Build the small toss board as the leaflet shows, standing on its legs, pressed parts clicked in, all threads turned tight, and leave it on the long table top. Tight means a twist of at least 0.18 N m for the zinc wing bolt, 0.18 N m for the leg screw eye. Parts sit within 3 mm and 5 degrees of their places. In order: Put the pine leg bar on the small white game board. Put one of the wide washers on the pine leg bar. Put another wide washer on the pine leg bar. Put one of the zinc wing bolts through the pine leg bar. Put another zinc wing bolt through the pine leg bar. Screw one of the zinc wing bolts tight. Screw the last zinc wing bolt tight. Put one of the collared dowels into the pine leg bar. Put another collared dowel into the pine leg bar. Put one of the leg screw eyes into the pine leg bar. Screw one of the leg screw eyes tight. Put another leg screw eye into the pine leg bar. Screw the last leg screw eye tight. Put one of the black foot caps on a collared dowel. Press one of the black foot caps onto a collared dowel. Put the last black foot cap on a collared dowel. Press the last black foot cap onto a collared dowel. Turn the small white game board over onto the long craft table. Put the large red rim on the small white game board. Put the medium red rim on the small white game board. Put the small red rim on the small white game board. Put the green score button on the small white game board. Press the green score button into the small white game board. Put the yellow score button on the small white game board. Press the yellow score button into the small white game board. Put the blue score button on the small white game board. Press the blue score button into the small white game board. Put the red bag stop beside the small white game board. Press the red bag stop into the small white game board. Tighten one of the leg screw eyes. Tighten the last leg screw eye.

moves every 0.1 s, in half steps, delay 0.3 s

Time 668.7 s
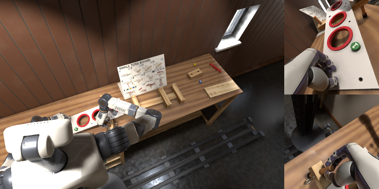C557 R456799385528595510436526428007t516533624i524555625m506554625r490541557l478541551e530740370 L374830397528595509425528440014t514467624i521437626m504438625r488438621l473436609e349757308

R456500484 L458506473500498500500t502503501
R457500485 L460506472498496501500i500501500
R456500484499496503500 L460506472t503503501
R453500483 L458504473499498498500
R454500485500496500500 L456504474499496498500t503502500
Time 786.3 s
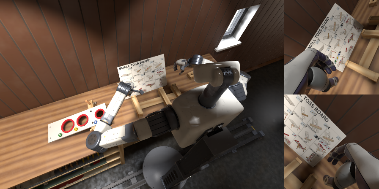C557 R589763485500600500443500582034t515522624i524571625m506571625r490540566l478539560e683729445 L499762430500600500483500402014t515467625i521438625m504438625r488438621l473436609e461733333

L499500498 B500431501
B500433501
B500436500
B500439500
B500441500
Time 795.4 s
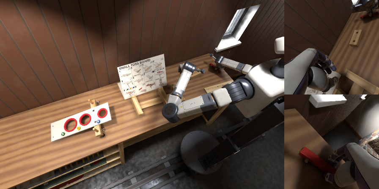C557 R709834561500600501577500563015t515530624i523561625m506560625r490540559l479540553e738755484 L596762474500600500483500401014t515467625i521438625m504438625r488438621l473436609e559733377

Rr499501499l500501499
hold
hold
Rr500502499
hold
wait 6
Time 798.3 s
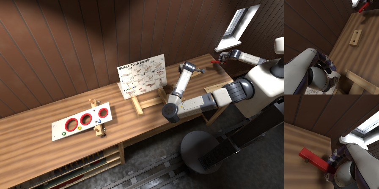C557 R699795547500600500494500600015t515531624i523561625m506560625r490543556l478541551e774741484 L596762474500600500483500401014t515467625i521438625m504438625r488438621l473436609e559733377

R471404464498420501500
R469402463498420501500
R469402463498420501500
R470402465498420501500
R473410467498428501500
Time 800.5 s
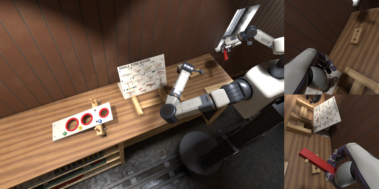C557 R680745526500600500400500508015t515531624i523561625m506560625r490543556l478541551e777716495 L592762472500600500483500401014t515467625i521438625m504438625r488438621l473436609e555733375

B500534500
B500538500
B500541500
B500545500
B500549500
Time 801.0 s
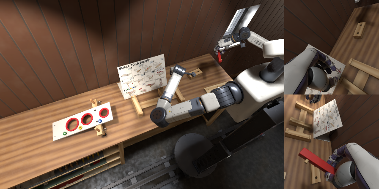C557 R665745519500600500400500508015t514530624i523561625m506560626r490543556l478541551e763716489 L577762465500600500483500401014t515467625i521438625m504438625r488438621l473436609e541733369

B500551500
B500554500
B500558500
B500560500
B500562500
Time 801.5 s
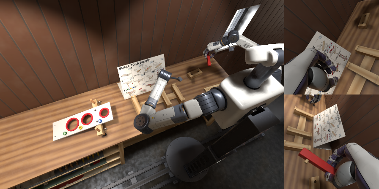C557 R641745508500600500400500508015t514530624i523561625m506560626r490543556l478541551e740716478 L553762454500600500483500401014t515467625i521438625m504438625r488438621l473436609e518733358

B500564500
B500567500
B500568500
B501570500
B501572500
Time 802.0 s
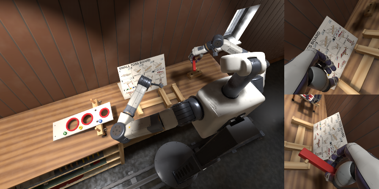C557 R609745493500600500400500508015t514530624i523561625m506560626r490543556l478541551e710716464 L522762440500600500483500401014t515467625i521438625m504438625r488438621l473436609e487733344

B499572500
B499573500
B501574500
B501574500
B500574500
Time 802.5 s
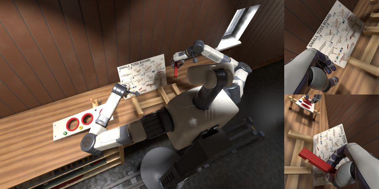C557 R573745477500600500400500508015t514530624i523561625m506560626r490543556l478541551e674716447 L486763423500600500483500401014t515467625i521438625m504438625r488438621l473436609e452733327

B500574500
B500575500
B500574500
B500572500
B500571500
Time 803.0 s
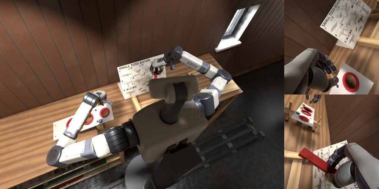C557 R536745460500600500400500508015t514530624i523561625m506560626r490543556l478541551e637716430 L448762406500600500483500401014t515467625i521438625m504438625r488438621l473436609e415733310

B500570500
B500569500
B500567500
B500564501
B500563501
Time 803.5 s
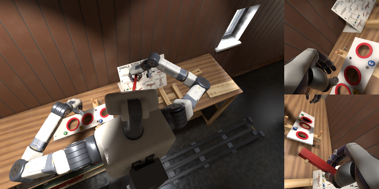C557 R500745443500600500400500508015t514530624i523561625m506560626r490543556l478541551e600716414 L412762389500600500483500401014t515467625i521438625m504438625r488438621l473436609e378733294

B500561500
B500558499
B500555500
B500552500
B500548500
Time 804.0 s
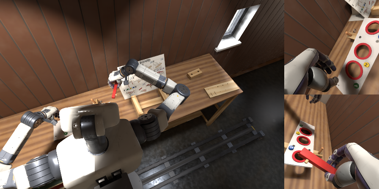C557 R468745428500600500400500508015t514530624i523561625m506560626r490543556l478541551e568716399 L381762374500600500483500401014t515467625i521438625m504438625r488438621l473436609e346733278

B501545500
B501542500
Rt501516495i500494498m500490495 B499538500
B499535500
B501530500
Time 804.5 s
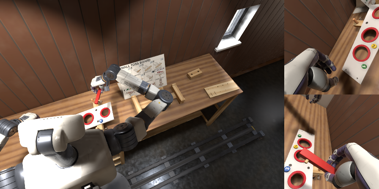C557 R443745417500600500400500508015t514530624i523561625m506560626r490543556l478541551e543716387 L356762363500600500483500401014t515467625i521438625m504438625r488438621l473436609e321733267

B501527500
B500523500
B500518500
B500513500
B500510500
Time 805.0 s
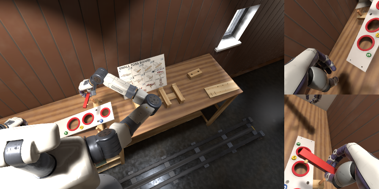C557 R428745410500600500400500508015t515530624i524560625m507560625r490543556l478541551e526716379 L340762356500600500483500401014t515467625i521438625m504438625r488438621l473436609e304733259

B500506500
hold
hold
hold
hold
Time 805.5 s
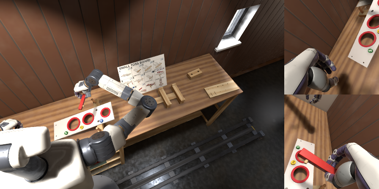C557 R422745407500600500400500508015t515530624i524560625m507560625r490543556l478541551e520716376 L335762353500600500483500401014t515467625i521438625m504438625r488438621l473436609e298733256

hold
hold
hold
hold
hold
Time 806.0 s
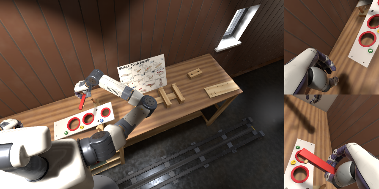C557 R423745407500600500400500508015t515530624i524560625m507560625r490543556l478541551e520716376 L335762354500600500483500401014t515467625i521438625m504438625r488438621l473436609e298733256

hold
hold
hold
R500504500t502516495 L500506500
R500516500e500516500 L500516500e500516500
R500532500e500534500 L500532500e500534500
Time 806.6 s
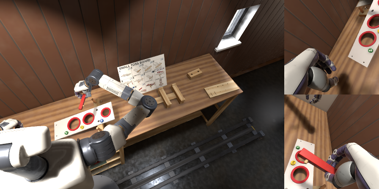C557 R423745407500600500400500508015t515530624i524560625m507560625r490543556l478541551e520716376 L335762354500600500483500401014t515467625i521438625m504438625r488438621l473436609e298733256

R500546500e500546500 L500546500e500544500
R498554501e501548497 L500554500e501546497
R500556500e501548497 L500554500e502546496
R500546500e500544500 L500546500e502544499
R500538500e500540500 L500540500e500542500
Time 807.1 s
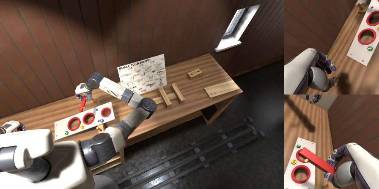C557 R423753407500600500400500508015t516530624i524560625m507560625r490543556l478541551e520721376 L335770354500600500483500401014t515467625i521438625m504438625r488438621l473436609e298739256

R500538500e501540502 L500538500e498542501
R500542500e500542500 L500542500e498544501
R500544500e500544500 L500546500e500544500
R500544500e500544500 L500546500e500544500
R500542500e500544500 L500542500e500544500
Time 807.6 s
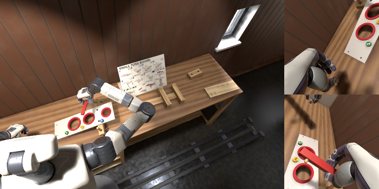C557 R423764407500600500400500508015t516530624i524560625m507560625r490543556l478541551e520733376 L335782354500600500483500401014t515467625i521438625m504438625r488438621l473436609e298750256

R500536500e498542501 L500534500e498542501
R500522500e499532503 L500520500e498532504
hold
hold
hold
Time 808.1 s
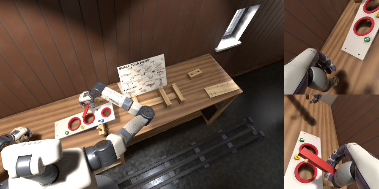C557 R423775407500600500400500508015t516530624i524560625m507560625r490543556l478541551e520744376 L335792354500600500483500401014t515467625i521438625m504438625r488438621l473436609e298762256

hold
L500502500
hold
hold
hold
hold
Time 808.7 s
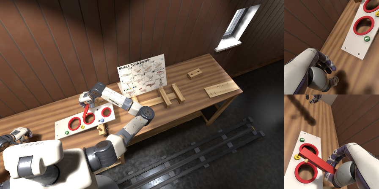C557 R423775407500600500400500508015t516530624i524560625m507560625r490543556l478541551e520746376 L335792354500600500483500401014t515467625i521438625m504438625r488438621l473436609e298763256

hold
hold
hold
hold
hold
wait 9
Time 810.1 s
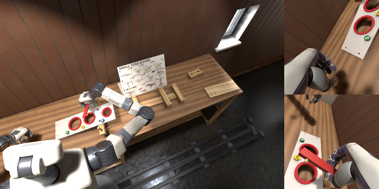C557 R423775407500600500400500508015t516530624i524560625m507560625r490543556l478541551e520746376 L335792354500600500483500401014t515467625i521438625m504438625r488438621l473436609e298763256

hold
hold
hold
hold
hold
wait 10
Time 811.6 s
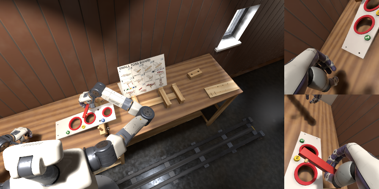C557 R423775407500600500400500508015t516530624i524560625m507560625r490543556l478541551e520746376 L335792354500600500483500401014t515467625i521438625m504438625r488438621l473436609e298763256

hold
hold
hold
hold
hold
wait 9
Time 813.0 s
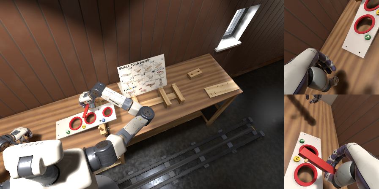C557 R423775407500600500400500508015t516530624i524560625m507560625r490543556l478541551e520746376 L335792354500600500483500401014t515467625i521438625m504438625r488438621l473436609e298763256

hold
hold
hold
hold
hold
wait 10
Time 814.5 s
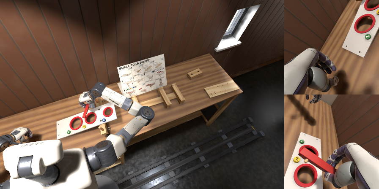C557 R423775407500600500400500508015t516530624i524560625m507560625r490543556l478541551e520746376 L335792354500600500483500401014t515467625i521438625m504438625r488438621l473436609e298763256

hold
hold
hold
hold
hold
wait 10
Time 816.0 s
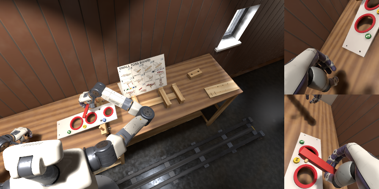C557 R423775407500600500400500508015t516530624i524560625m507560625r490543556l478541551e520746376 L335792354500600500483500401014t515467625i521438625m504438625r488438621l473436609e298763256

hold
Rt500516495m499491496
hold
hold
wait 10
R497500499 L501500502499498498500t500501500i500499500m500499500r500499500l500499500
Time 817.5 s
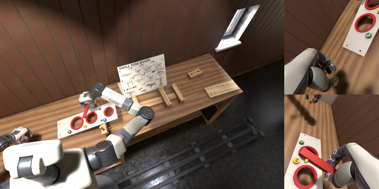C557 R423775407500600500400500508015t515530624i524560625m506560625r490543556l478541551e520746376 L335792354500600500483500401014t515467625i521438625m504438625r488438621l473436609e298763256

R483498497504496507500 L504496507497490492500t500512500i500488500m500488500r500488500l500488500
R461496492509492513500 L507490514496480486500
R431494486517484522500 L512482526492464474500
R404494482524480529500 L517476537487450463500
R387494479527476537500 L520472542485440455500
R386494480528476539500 L521472543485438455500
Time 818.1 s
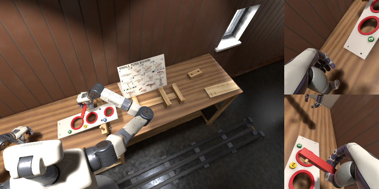C557 R417775407494600504400494504015t515530624i524560625m506560625r490543556l478541551e518747377 L337791355507600498493499400035t515477625i521428625m504428625r487428621l473425609e299765258

R389494480528476539500 L522472541485438455500
R387494479530476538500 L524472539485438455500
R389494480529476536500 L523474538485440455500
R391496481526476536500 L524474539485438455500
R415496487522482529500 L523474538484438458500
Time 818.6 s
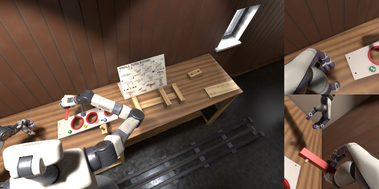C557 R387773402461589523409465479015t515530624i524560625m506560625r490543556l478541551e505759379 L344783366546589500540479411038t515479625i521426625m504426625r488426621l473424609e305774273

R444498491516488521500 L524474537483438456500
R473498496508494512500 L527474537485440455500
R492500498 L528476534487442458500
L522480526488454467500e525508531
L514486517493468478500e501494516
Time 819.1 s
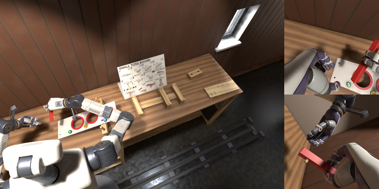C557 R365771399437572530424451457015t515530624i524560625m506560625r490543556l478541551e490768378 L351776376572566522565446447038t515479625i521426625m504426625r488426621l473424609e315780286

L506494508497484488500e492492506
hold
hold
hold
hold
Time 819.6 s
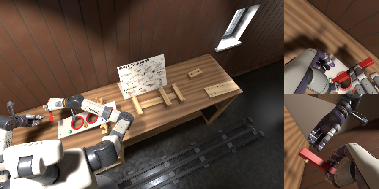C557 R364771399436571530425450457015t515530624i524560625m506560625r490543556l478541551e489769378 L355772382576552540564428472038t515479625i521426625m504426625r488426621l473424609e320782293

L500500500
hold
hold
hold
hold
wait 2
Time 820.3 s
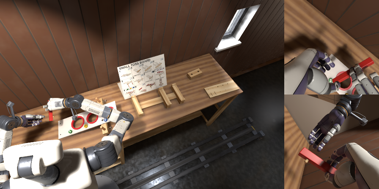C557 R364771399436571530425450457015t515530624i524560625m506560625r490543556l478541551e489769378 L355772382576551540564428471038t515479625i521426625m504426625r488426621l473424609e320782293

hold
L507506503
L516512506
L527520511
L533524514503500501500
L530522513
L524518511
L517512508
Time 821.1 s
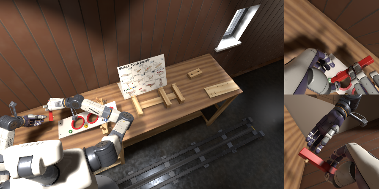C557 R364771399436571530425450457015t515530624i524560625m506560625r490543556l478541551e489769378 L358774383576551540564428471038t515479625i521426625m504426625r488426621l473424609e322783293

L511508505
hold
L501502502
hold
Lt500494500i500505500m500505500r500505500l500506500
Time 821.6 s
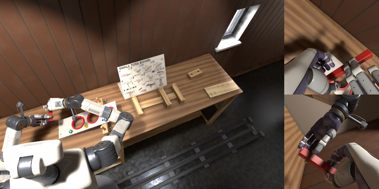C557 R364771399436571530425450457015t515530624i524560625m506560625r490543556l478541551e489769378 L363778386576551541564429470038t515479625i521426625m504426625r488426621l473424609e325785294

hold
Lt500494500i500505500m500505500r500505500l500505500
Lt500495500i500505500m500505500r500505500l500505500
Lt500495500i500505500m500505500r500505500
Lt500495500i500505500m500505500r500505500l500505500
Lt500495500i500505500m500505500r500505500l500504500
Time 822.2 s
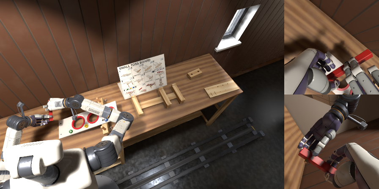C557 R364771399436571530425450457015t515530624i524560625m506560625r490543556l478541551e489769378 L364778386576551541564429470028t515474625i521431625m504431625r488431621l473430609e326785294

Lt500495500i500505500m500505500r500505500l500504500
Lt500495500i500505500m500505500r500505500l500504500
Lt500500499m500501500r500501500l500504500
Lt501491497i500503499m500501499r500501500l500505500
Lt502482494i500506497m501503498r500502499
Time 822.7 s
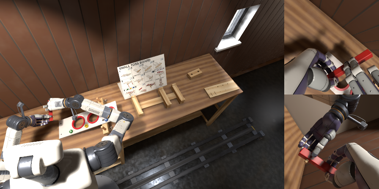C557 R364771399436571530425450457015t515530624i524560625m506560625r490543556l478541551e489769378 L364778386576551541564429470014t515468625i521439626m504439625r487439622l473436609e326785294

Lt502477492i499509496m501504498r500503499
Lm500505498r500504499
Li499510497m500505498
Lt502480493
Lr501505498
hold
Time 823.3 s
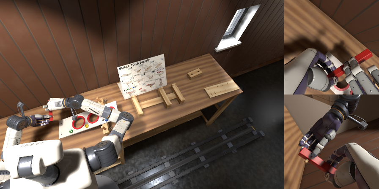C557 R364771399436571530425450457015t515530624i524560625m506560625r490543556l478541551e489769378 L364778386576551541564429470011t515466624i521440625m504440625r487440622l473443609e326785294

hold
hold
hold
L499500498
hold
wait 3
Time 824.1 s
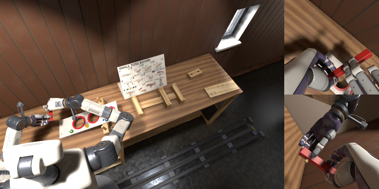C557 R364771399436571530425450457015t515530624i524561625m506560625r490543556l478541551e489769378 L364778386576551541564429470011t515466624i521440625m504440625r487440622l473443609e325785294

Rt501514496i499495498m499493497
Rt500506499i500498500m500497499
Rt500499500i500501500m500501500
Rt500497500i500503500m500503500
Rt500495500i500504500m500504500
Rt500490500i500511500m500513500r500498504l500500502 Lr500503499
Rm500511500l500499503 L500500500
Rt500496500r500498507l501498506
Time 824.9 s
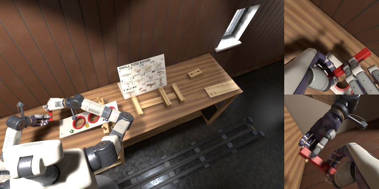C557 R364771399436571530425450457020t515528624i524563625m506562626r490543556l478541551e489769378 L363778386576551541564429470011t516466624i521440626m504440625r487441621l473443609e325785294

Rm500502500r500500504l500499503
Rr500500504
Ri499500500r500500502l500500502 Lt499481493i500512496
Rr500500502
Rr500500502
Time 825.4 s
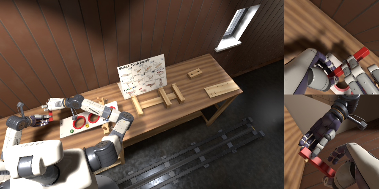C557 R364771399436571530425450457038t515520625i524573625m506574626r490541563l478540556e489769378 L363778386576551541564429471011t516465624i520439626m504440625r487442621l473443609e325785294

Rl500500502
Rr500499501
Rl501500501
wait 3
Rl500499501
hold
hold
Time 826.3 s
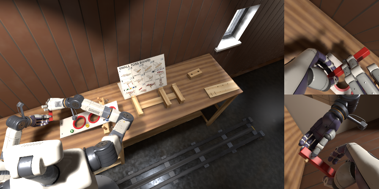C557 R364771399436571530425450457038t515520625i523573625m506574626r490540566l479540559e489769378 L363778386576551541564429470011t516466624i521439626m504440625r487442621l473443609e325785294

hold
hold
Lt498481493
hold
hold
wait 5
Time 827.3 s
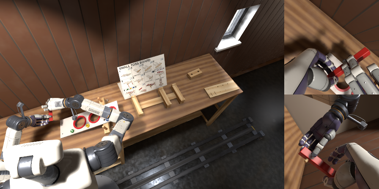C557 R364771399436571530425450457038t515520625i523573625m506574626r490540566l479539560e489769378 L363778386576551541564429470011t515466624i521440626m504440625r487441621l473443609e325785294

hold
hold
hold
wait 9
Lt497481493i499512495
hold
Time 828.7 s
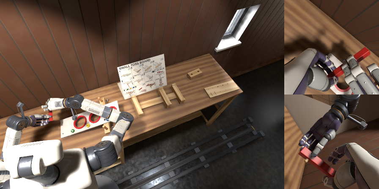C557 R364771399436571530425450457038t515520625i523573625m506574626r490540566l479539560e489769378 L363778386576551541564429470011t515466624i521440626m504440625r487441621l473443609e325785294

hold
hold
hold
hold
hold
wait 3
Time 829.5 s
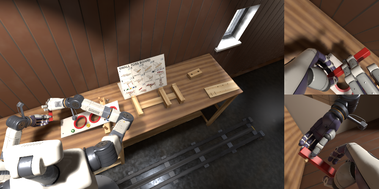C557 R364771399436571530425450457038t515520625i523573625m506574626r490540566l479539560e489769378 L363778386576551541564429470011t515466624i520440625m504440625r487441621l473443609e325785294

hold
hold
hold
hold
hold
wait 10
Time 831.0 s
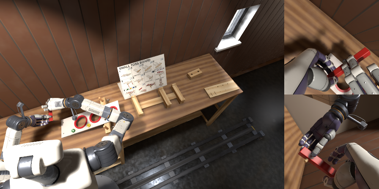C557 R364771399436571530425450457038t515520625i523573625m506574626r490540566l479539560e489769378 L363778386576551541564429470011t515466624i520440625m504440625r487441621l473443609e325785294

hold
hold
hold
hold
hold
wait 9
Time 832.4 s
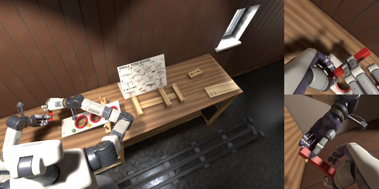C557 R364771399436571530425450457038t515520625i523573625m506574626r490540566l479539560e489769378 L363778386576551541564429470011t515466624i520440625m504440625r487441621l473443609e325785294

hold
hold
hold
hold
hold
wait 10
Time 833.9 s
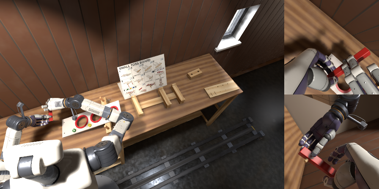C557 R364771399436571530425450457038t515520625i523573625m506574626r490540566l479539560e489769378 L363778386576551541564429470011t515466624i520440625m504440625r487441621l473443609e325785294

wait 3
R502500499
R507494496 L497498499
R514484493 L496498498
R528472488499500498500 L492496496
R540470488499500496500t500506500i500495500m500493500 L492494496501502502500
R552492499496502483500t500512500i500489500m500488500 L492500498505510504500
